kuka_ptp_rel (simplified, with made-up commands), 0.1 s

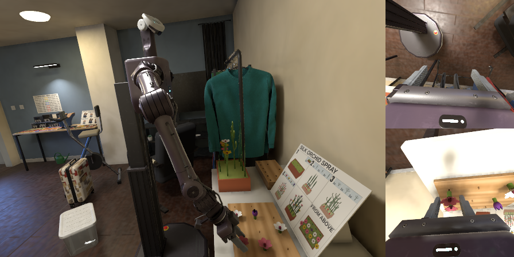R joints 45 65 -122 68 19 -6 105, 407 -511 46, 57 -3 -82, 6 100 0, 47. L joints 51 121 -134 137 -11 -28 74, 47 363 210, 0 0 -100, 0 100 0, 110. Torso joints 923. Base. Camera 310 -1070 614, -7 97 -24, 99 4 -10

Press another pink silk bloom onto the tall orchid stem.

R: PTP_REL {A1 1.66, A2 1.84, A3 -0.01, A4 3.56, A5 -1.09, A6 -0.67, A7 -2.32}
R: GRIP(36.6)
